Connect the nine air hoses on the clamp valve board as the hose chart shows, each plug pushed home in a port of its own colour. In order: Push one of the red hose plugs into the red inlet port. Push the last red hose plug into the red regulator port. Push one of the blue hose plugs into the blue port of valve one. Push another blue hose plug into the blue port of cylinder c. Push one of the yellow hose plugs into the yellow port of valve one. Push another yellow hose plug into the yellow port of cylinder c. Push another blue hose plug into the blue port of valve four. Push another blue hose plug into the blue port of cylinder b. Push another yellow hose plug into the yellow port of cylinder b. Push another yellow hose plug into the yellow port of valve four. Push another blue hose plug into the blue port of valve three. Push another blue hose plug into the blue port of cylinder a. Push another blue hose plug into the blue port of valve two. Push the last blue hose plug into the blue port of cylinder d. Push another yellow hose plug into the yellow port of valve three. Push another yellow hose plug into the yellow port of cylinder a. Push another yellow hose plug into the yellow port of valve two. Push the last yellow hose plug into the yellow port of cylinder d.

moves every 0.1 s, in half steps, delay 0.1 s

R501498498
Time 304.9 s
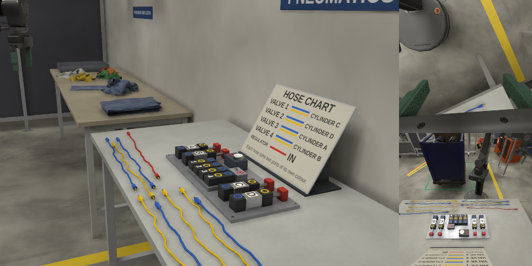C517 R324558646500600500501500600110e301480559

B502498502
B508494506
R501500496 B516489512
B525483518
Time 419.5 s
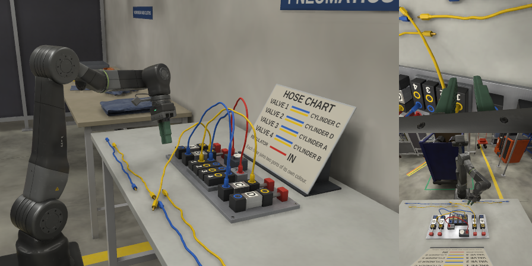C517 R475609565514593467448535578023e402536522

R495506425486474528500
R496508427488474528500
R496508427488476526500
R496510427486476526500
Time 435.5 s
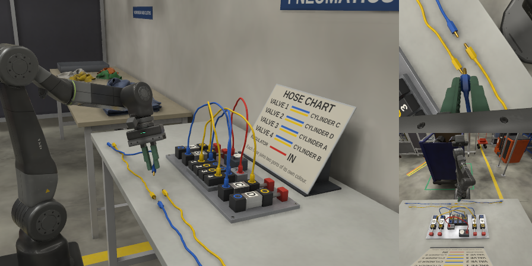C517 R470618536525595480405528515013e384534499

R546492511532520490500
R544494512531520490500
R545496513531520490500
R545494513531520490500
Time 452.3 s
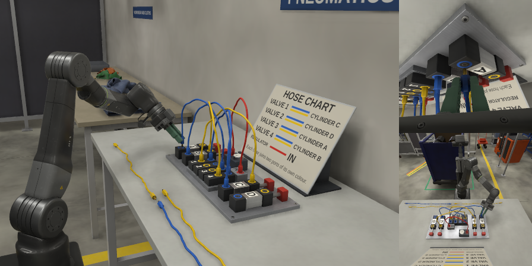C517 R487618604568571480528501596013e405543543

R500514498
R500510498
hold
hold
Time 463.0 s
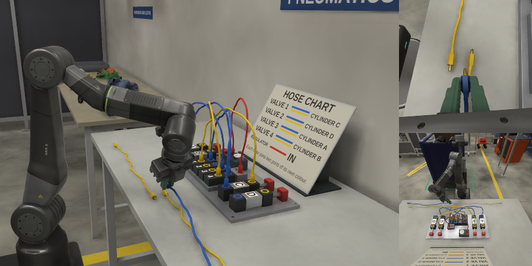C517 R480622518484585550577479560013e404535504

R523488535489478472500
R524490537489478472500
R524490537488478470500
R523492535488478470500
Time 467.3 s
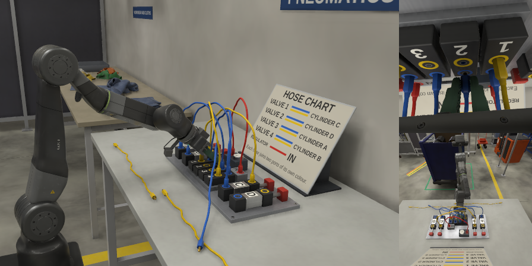C517 R517621564566569529459501591013e406536515

R500522500
hold
hold
R500506500
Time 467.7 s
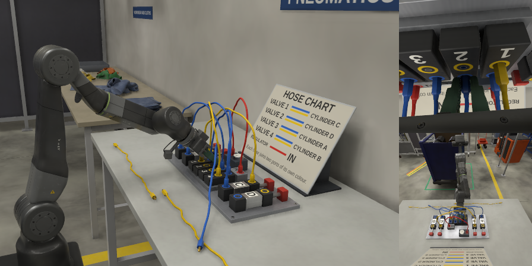C517 R517622564567569529459501591013e406536516

R500498500
R498496500
hold
hold
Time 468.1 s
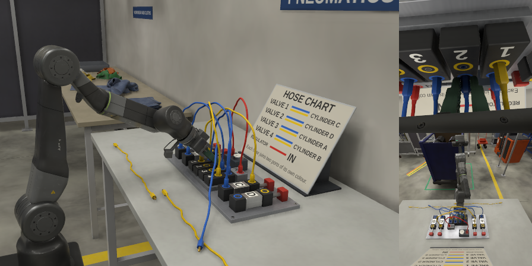C517 R517622564566570528459502591013e406536515

R498496500500500500514
R498496499500500500510
hold
hold
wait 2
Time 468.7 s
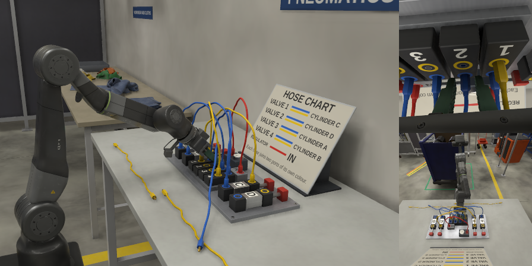C517 R517621564566570528459502591023e406536515

R491494496499498502500
R477482489497496503500
R464474472490494509500
R461476450480488518500
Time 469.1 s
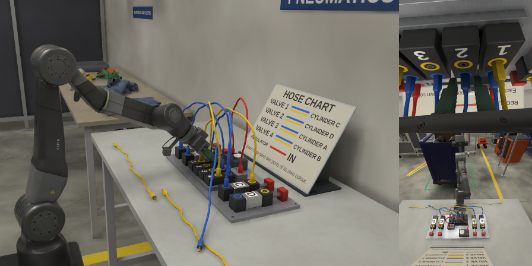C517 R514619562564572528457503590023e401535512

R463482435474484521500
R465488428473484523500
R471492425473484523500
R474494422473484523500
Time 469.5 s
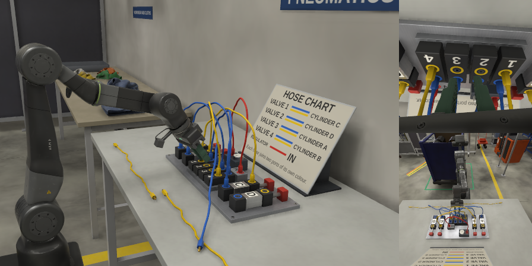C517 R506616548549585520446512584023e396534508

R476496421473484523500
R480496420473484523500
R482498420473484523500
R483500418473484523500
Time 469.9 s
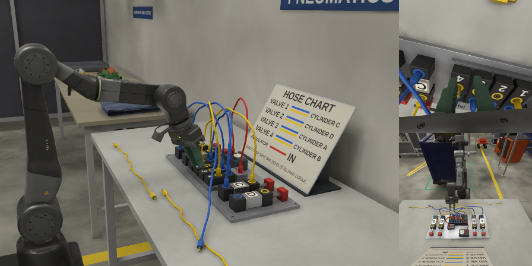C517 R501615532532595507434517573023e397534507

R487500417471486524500
R492500418471486524500
R494502419473484523500
R497502416473484523500
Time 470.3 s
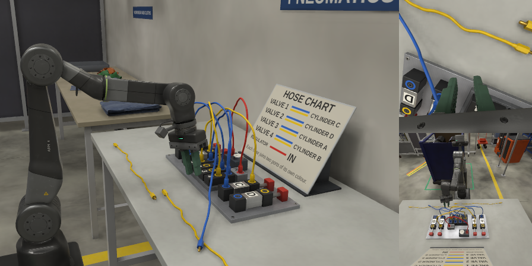C517 R499615514515598490423518561023e402535508

R502504417472484521500
R504506418470484522500
R508506418471484524500
R512508418473484523500
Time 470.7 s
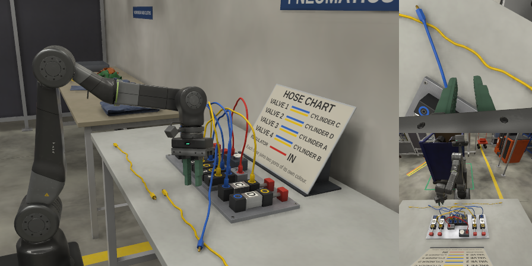C517 R499616496501596471413515547023e412536508

R515510420472484521500
R518512423472484521500
R521518427472484521500
R522524433472484521500
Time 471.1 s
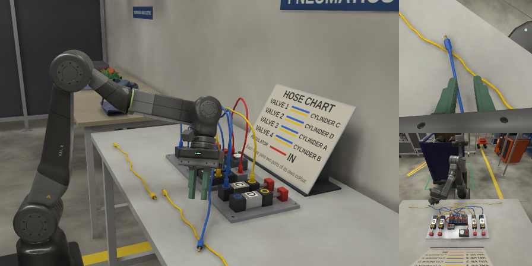C517 R503618479490588453406507534023e424540508

R519528446476486518500
R512532466483490513500
R504524483
R500510494496498501500
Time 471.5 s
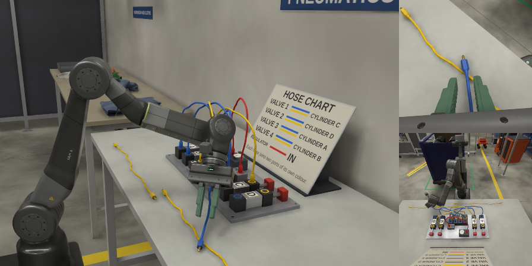C517 R507625469485578439403500525023e432543508

hold
hold
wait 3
R496498501
hold
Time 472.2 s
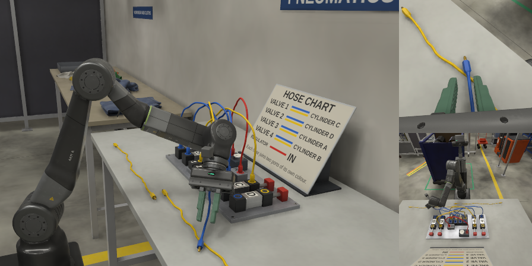C517 R507626469485577438403500524023e433543508

hold
R498498500
hold
R498500499
R493504487502496493500
R485510475505490488500
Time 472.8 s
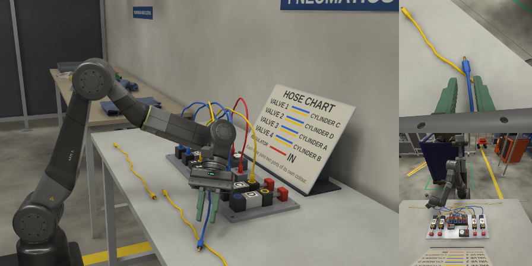C517 R507626468487578439403502523023e431543508

R482512469506486484500
R484514471504488484500
R491522471504492491500
R496530476
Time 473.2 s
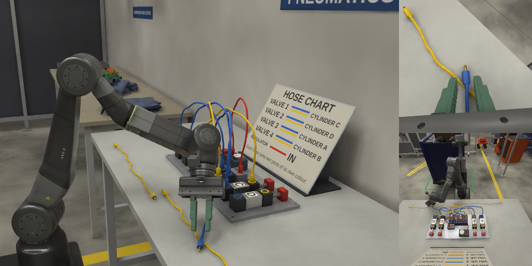C517 R504630461500581441402510515023e424540505

R500532485
R501524496
R500512500
R498504500
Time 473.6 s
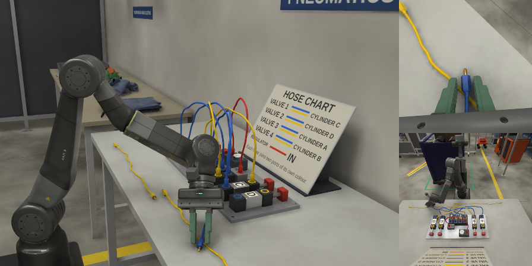C517 R504635459500581441402511515023e427541504

hold
hold
R498504500500500500476
hold
hold
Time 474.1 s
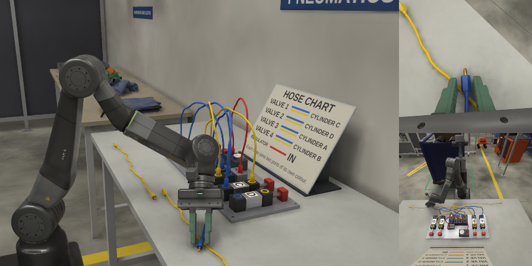C517 R504635459500581441402511514024e427541504

hold
R496504501
hold
hold
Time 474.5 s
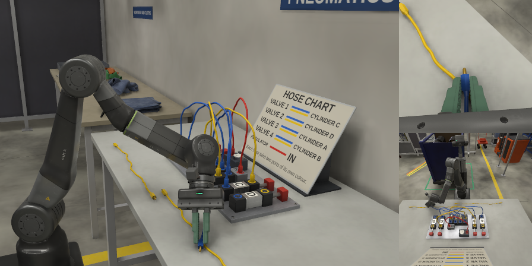C517 R505635459501581441402511514012e427541504

hold
R500484506507500502500
R503464514513500501500
R509456520522500498500
R515460525532498498500
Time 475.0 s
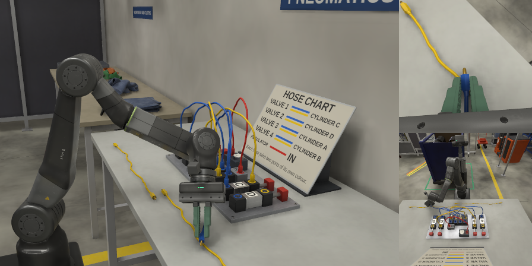C517 R506629462501586449402510515012e424540504

R518464531539498498500
R521466534539498498500
R523470535539498498500
R524474537539498498500
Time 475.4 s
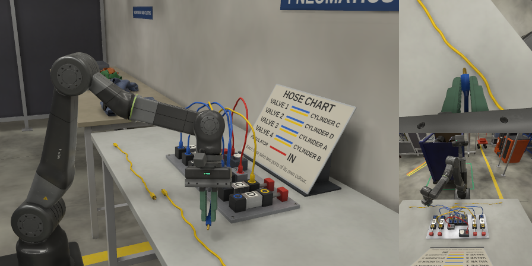C517 R511622469502597476401506516012e423540502

R524476537539498498500
R526478539538496497500
R526480539538496497500
R524482539539498498500
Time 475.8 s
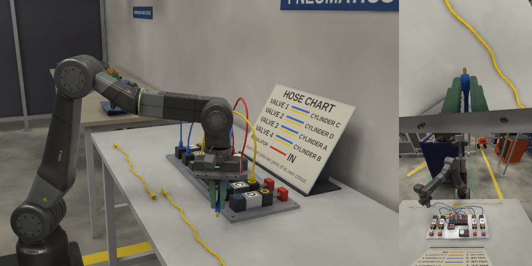C517 R517617477504600505401503515012e427541499

R525484541539498498500
R525486541539498498500
R525486541538498497500
R525490541538498497500
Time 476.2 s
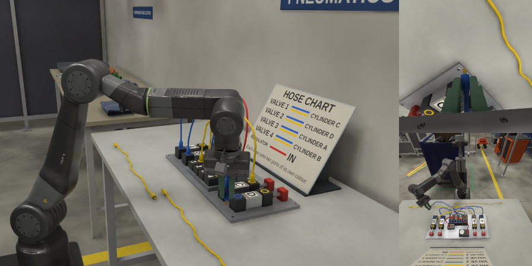C517 R523614486505594533401500514012e432544496

R523492544539498498500
R524496546539498498500
R522500546539498498500
R518504545536498497500
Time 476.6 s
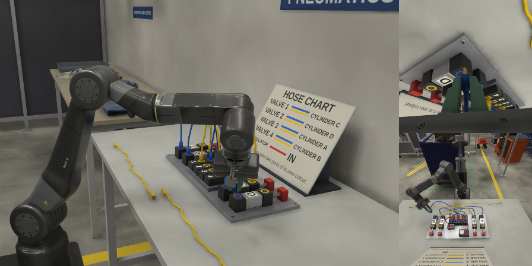C517 R528614496505581559401498512012e439547493

R512508540528498497500
R506512533516498498500
R503508520508500500500
hold
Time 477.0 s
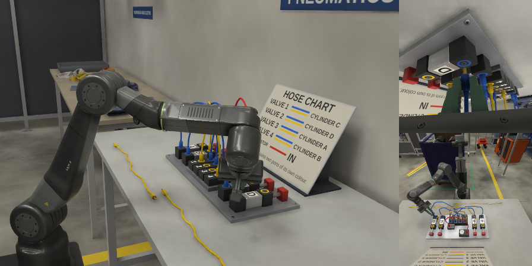C517 R531616503505571570401497510012e442549492

hold
R496498501
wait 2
R497498503
hold
